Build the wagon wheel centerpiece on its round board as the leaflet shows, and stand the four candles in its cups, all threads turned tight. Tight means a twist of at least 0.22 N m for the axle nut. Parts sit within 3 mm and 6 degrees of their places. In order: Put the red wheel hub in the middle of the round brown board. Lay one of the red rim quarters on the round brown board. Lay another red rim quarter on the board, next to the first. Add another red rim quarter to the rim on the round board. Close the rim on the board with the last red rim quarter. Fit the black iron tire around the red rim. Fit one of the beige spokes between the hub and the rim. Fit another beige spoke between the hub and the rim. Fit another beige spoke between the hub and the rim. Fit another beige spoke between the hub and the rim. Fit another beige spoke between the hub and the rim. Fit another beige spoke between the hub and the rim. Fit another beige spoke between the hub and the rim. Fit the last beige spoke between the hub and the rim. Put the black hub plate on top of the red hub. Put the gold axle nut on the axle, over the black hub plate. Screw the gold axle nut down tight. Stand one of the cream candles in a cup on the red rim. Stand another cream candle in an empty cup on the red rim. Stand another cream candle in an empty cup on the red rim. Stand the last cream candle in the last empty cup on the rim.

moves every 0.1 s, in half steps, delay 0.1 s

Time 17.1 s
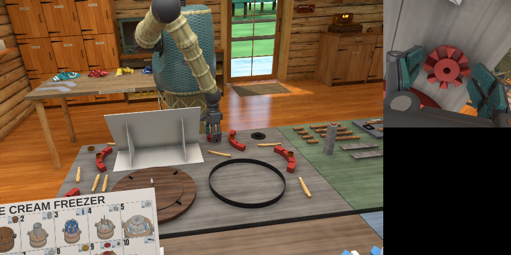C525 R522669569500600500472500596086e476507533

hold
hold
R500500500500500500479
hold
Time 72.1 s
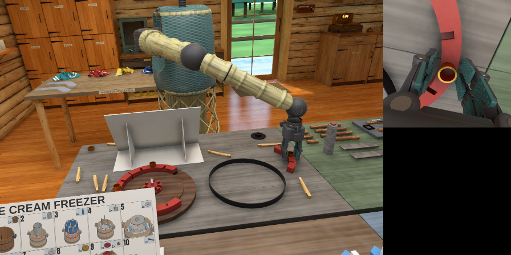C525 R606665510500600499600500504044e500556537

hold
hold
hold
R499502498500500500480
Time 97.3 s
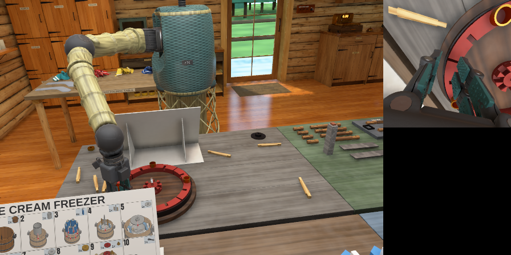C525 R432650428500600498560501580030e386541527

hold
R485496513
R465492527
R440492546500498500500
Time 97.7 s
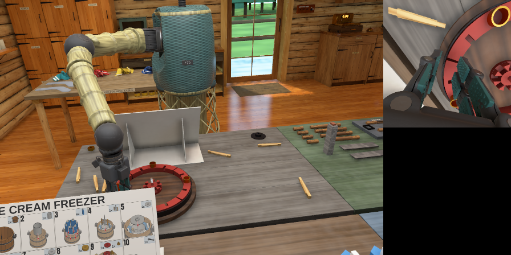C525 R431649430500600499560501580030e384540528

R422498563502496499500e414476545
R408500574502492499500e399478558
R401502581500488500500e398478564
R399500583500488500500e400482570
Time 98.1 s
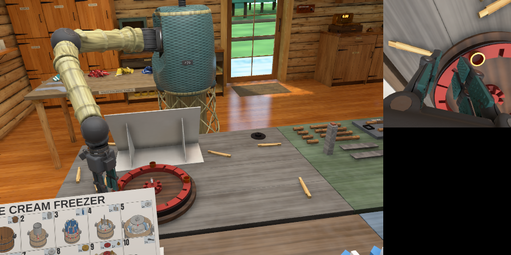C525 R415648442500600499557501582030e366534537

R398500584503488500500e405488573
R399500583503486500500e410492577
R402500583503486500500e414494582
R407500590503488500500e414496592
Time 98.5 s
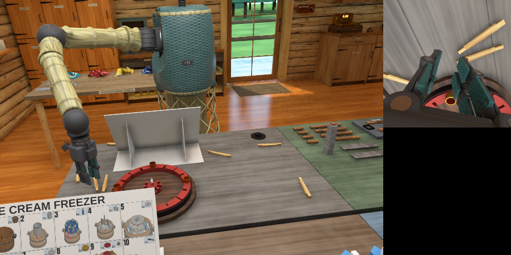C525 R395648458500600499550501587030e345531554

R418500599500488500500e415502598
R438500612500486500500e418506606
R458500619503486500500e425512608
R481502627503488500500e432522608
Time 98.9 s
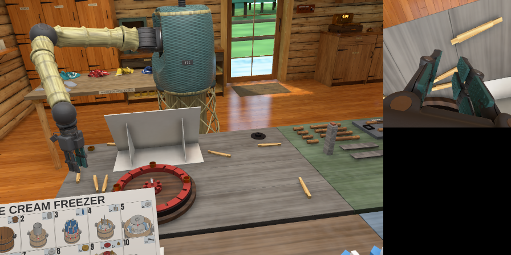C525 R375648482500600498540502592030e326531575

R502500629503488500500e440528608
R522500630501486502500e449532601
R537502626501486502500e460536591
R543500624503488500500e468546585
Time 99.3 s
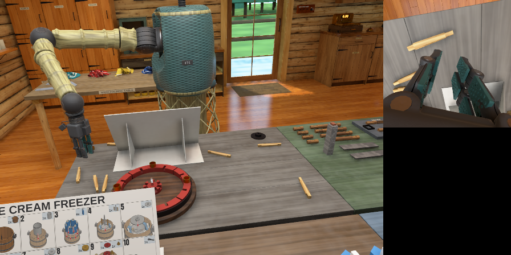C525 R374648510500600498531502595030e312538599

R543500624503488500500
R542502623503486500500
R543504624503486500500
R541510618503490500500
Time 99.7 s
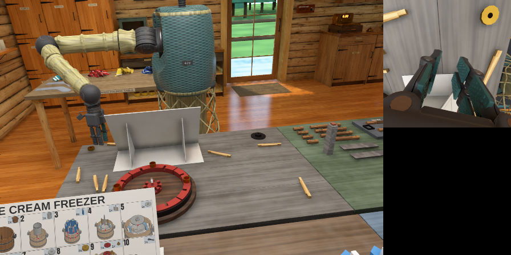C525 R383648537500600499521502598030e305550620

R540520610503492500500e490548571
R530544587503494500500
R521564559503496500500
R512562531
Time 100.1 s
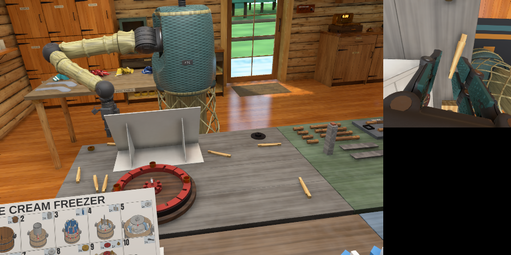C525 R391653561499600499514501599030e303560634

R507548513
R502526503
R501510502
R500502500
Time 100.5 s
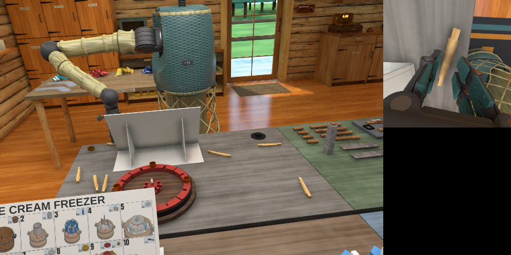C525 R393663565499600500513500599030e304557628

hold
hold
hold
hold
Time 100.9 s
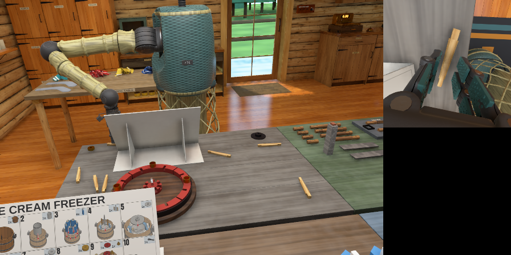C525 R393663565499600500513500599030e304557629

R502502499
hold
hold
hold
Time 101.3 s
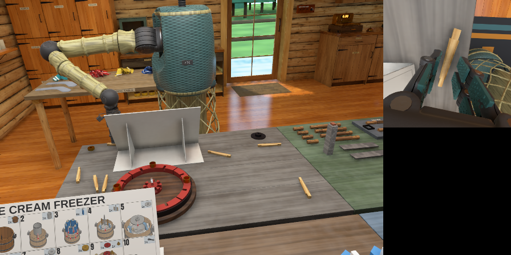C525 R393663564499600500513500599030e304557628

R500504500
R500508500
R500510500
R500512500
R500512500
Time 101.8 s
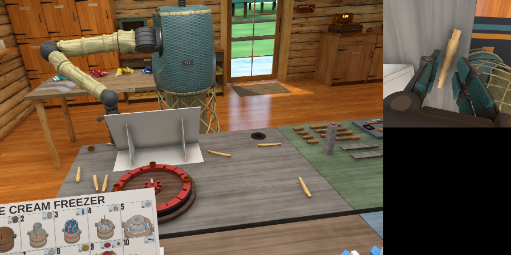C525 R392664565499600500514500599030e304556627

R500512500
R500512500
R500512500
R500512500
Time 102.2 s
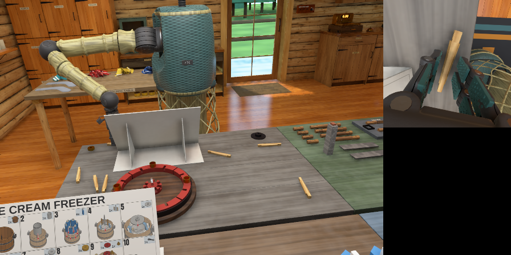C525 R392667564499600500513500599030e304555625

R500512500
R500510500
hold
hold
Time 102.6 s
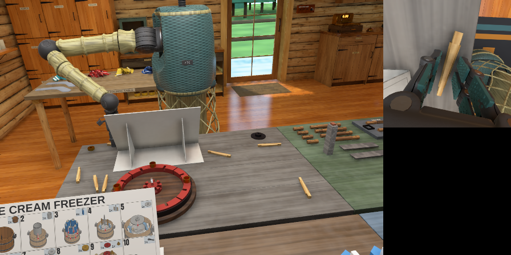C525 R392669564499600500513500599030e305554623

hold
R501500502500498500480
hold
R502500499
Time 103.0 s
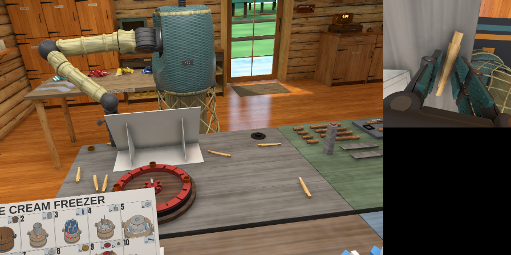C525 R392669565499600500513500599020e305554624

R502500499
R502498499
R501494502500502500495
R501476502500502500504
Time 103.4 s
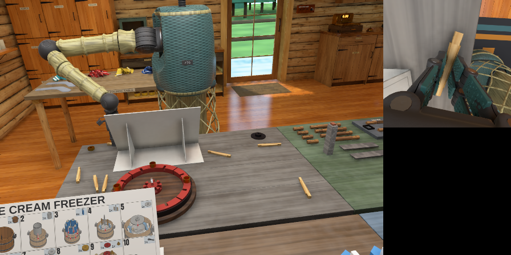C525 R392668564499600500513500599015e305554624

R500452497
R496420491500504500500
R489398481501512502500
R476394456501520502500
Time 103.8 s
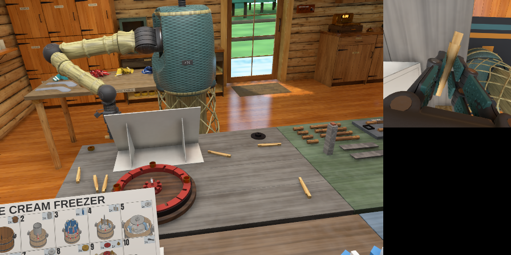C525 R391654563500600500516500599015e303561635

R460406428501528502500
R446432405501534502500
R438456390500538503500
R437470382500540503500
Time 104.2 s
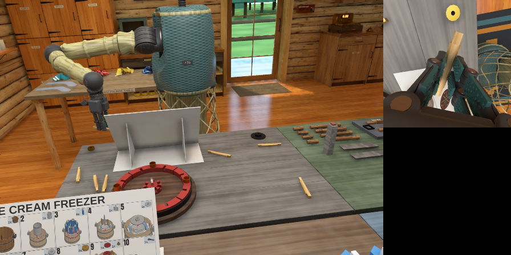C525 R383637549500600500534500594015e303563637

R442474379500540503500
R464480378500538503500
R487482376500538503500
R515486381500536503500
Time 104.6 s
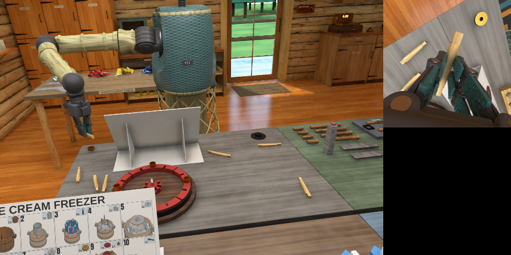C525 R370631520499600502563499577015e306547619

R540490395498534501500
R563492403498534501500e559438383
R586494404498536501500e571448377
R601500407498538501500e581454377
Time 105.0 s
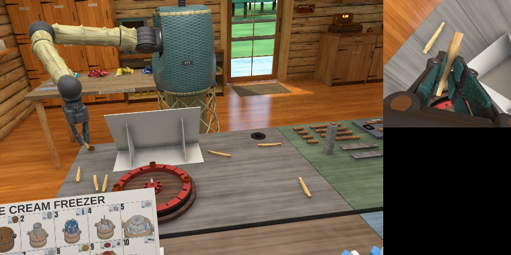C525 R380628497498600503582500558015e317529592

R606502411498540501500e588462382
R608502414500540500500e591474390
R608502417500540500500e592480402
R608502414497540500500e599486404
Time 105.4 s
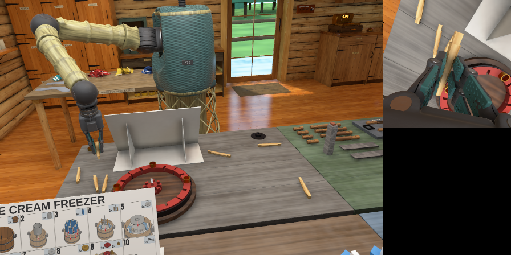C525 R403628477498600504595500531015e336521565

R608504414497538500500e602492412
R608504414500538500500e605500417
R608504414500540500500e607508423
R607514416499538498500e607514430
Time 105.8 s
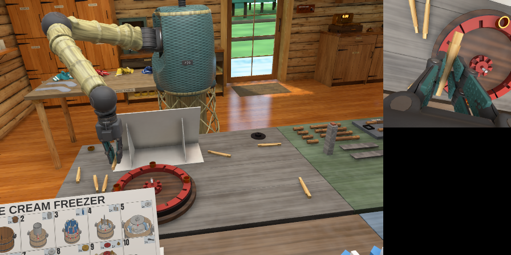C525 R426628457499600505600501501015e359520545

R601534422497536500500e607534433
R585562434498530501500
R560592454500522500500
R535598473497514500500
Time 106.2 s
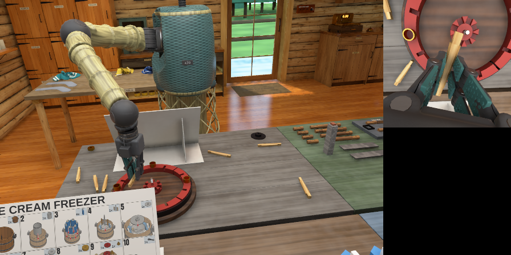C525 R446637442500600506597501477015e383527530

R516586488e525550484
R504558499497502500500
R500534503
R501516502
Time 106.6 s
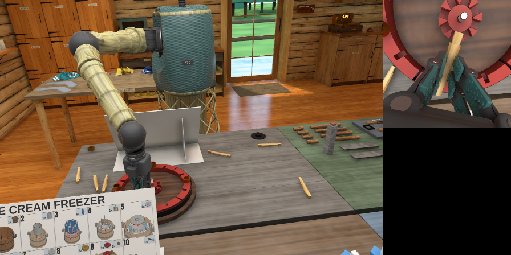C525 R449652439501600505596501472015e391538525

hold
hold
hold
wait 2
R500502503
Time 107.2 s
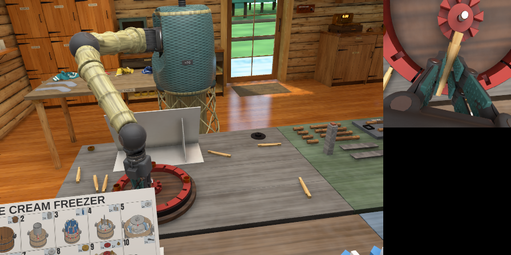C525 R449653439501600504596501472015e392539525

hold
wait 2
R500502500
R498504501499498498500
R498506501
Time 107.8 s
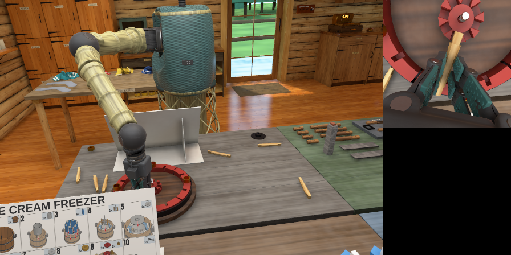C525 R449654439501600505596501472015e391539525

R500508500
R500510500
R501510502
R500508500
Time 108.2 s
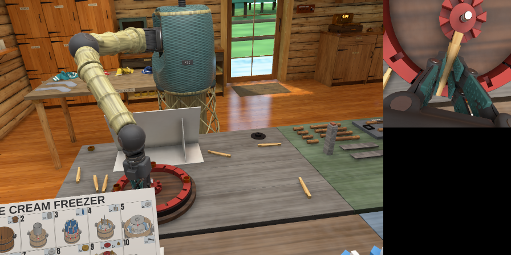C525 R448655439501600504596500473015e391540525

R500506497
R500508497
R502510499
R501512502
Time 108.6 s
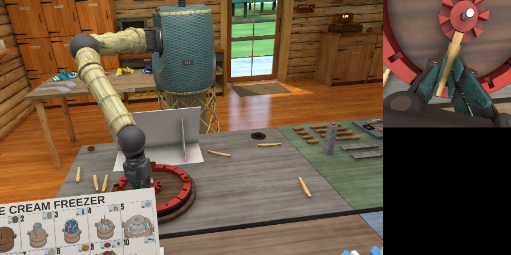C525 R448656439501600504596500473015e391541525

R501512502498500501500
R501510502496500501500
R502510503494500502500
hold
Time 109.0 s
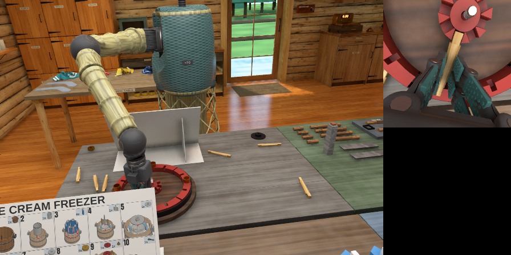C525 R448659439501600503596500473015e392541525

R501504502
hold
hold
R500500500498500501515
hold
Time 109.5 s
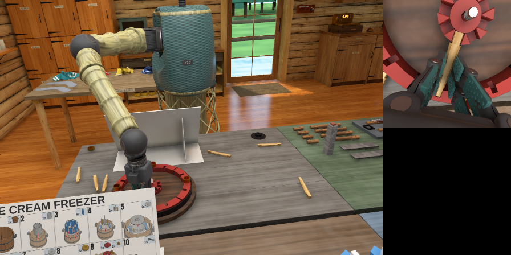C525 R448659439500600501596500473015e392541525

hold
R500494500
R497476500502500499500e487486507
R490460497e480482510
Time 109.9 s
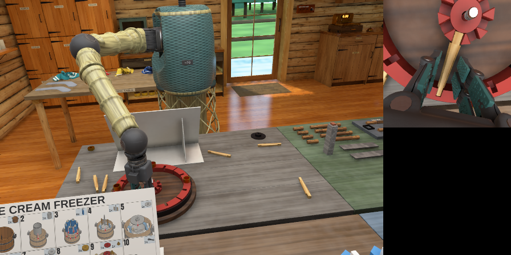C525 R448659439500600500596500473030e392540525

R468464486500506500500
R441478473500512500500
R414492459500520500500e471508511
R395500450498526501500e471520508
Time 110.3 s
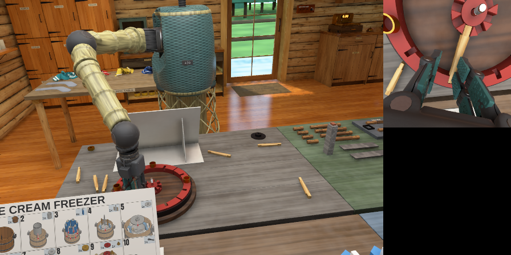C525 R441651436500600501595500469030e387537526

R384506448498528501500e474524509
R393510451498526501500e486526505
R415530460498522501500e497538500
R438552473498518501500
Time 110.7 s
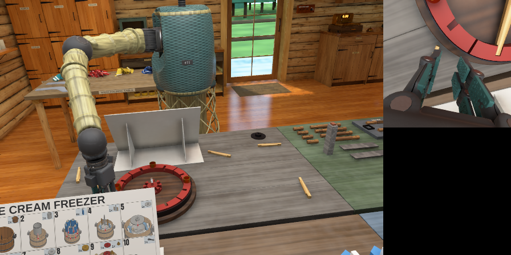C525 R417652425500600500587500451030e383543528

R467556485
R488548494498504501500
R500526500
hold
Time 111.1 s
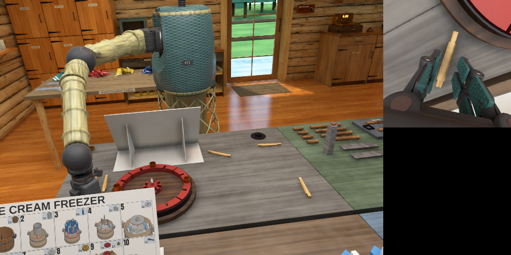C525 R408661421501600500583500444030e385553527

R503500500
hold
hold
hold
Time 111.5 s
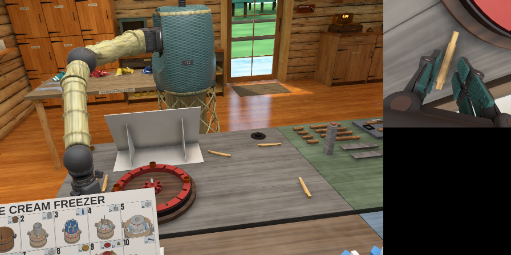C525 R408663421500600500582500443030e385553527

hold
R503500500
hold
hold
hold
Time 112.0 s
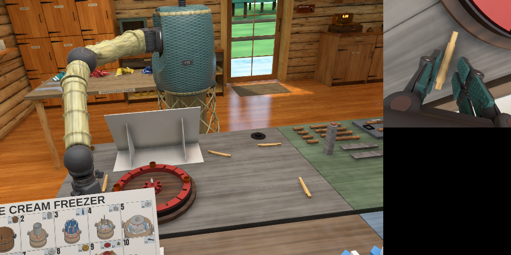C525 R408663421500600500582500443030e385553527

R500504500
R500508500
R500512500
R500512500
R498512501
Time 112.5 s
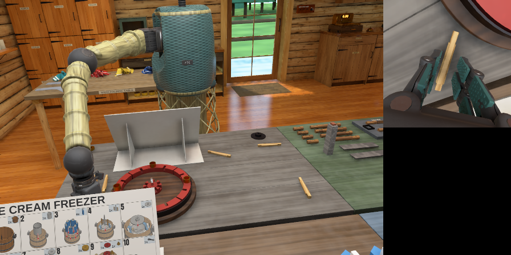C525 R408665421500600500582500443030e386554526

R500510503
R500512503
R498512501
R500510500
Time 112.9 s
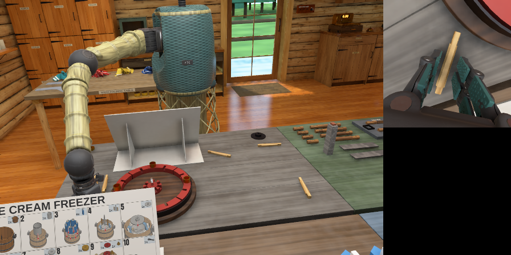C525 R408667421500600500582500443030e386556526

hold
hold
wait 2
R500500500500500500480
hold
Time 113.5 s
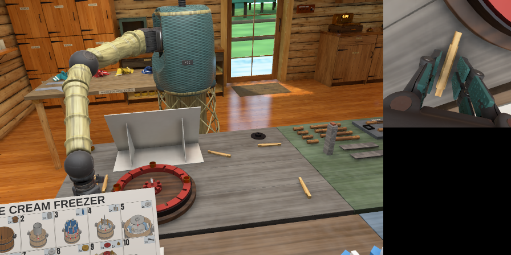C525 R408668421500600500582500443030e386556526

R501498502
R501498502
hold
R501496502
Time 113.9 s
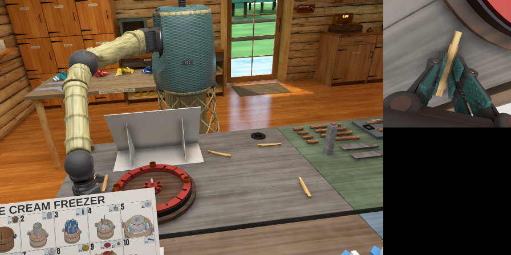C525 R408668421500600500582500443015e386556526

R503476500500500500494
R509454499e487466507
R526428498500504500500e491452504
R546418502500510500500e498442501
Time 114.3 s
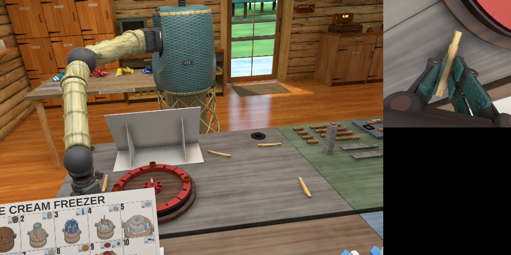C525 R408664421500600499582500443015e385552527

R573422502498514501500e516436495
R597440509500518503500e531446492
R608460530500520503500
R607474556500520503500
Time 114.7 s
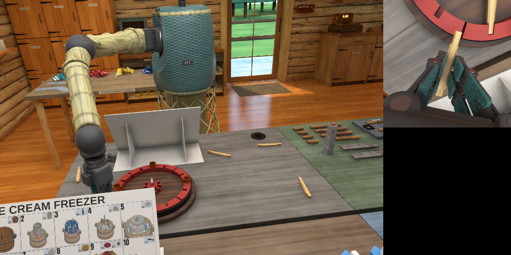C525 R423646422499600498576499435015e388540526

R601482578498520501500e509436506
R594490590500520500500e506442508
R587498593500520500500e510446507
R583500595501520502500e517446507
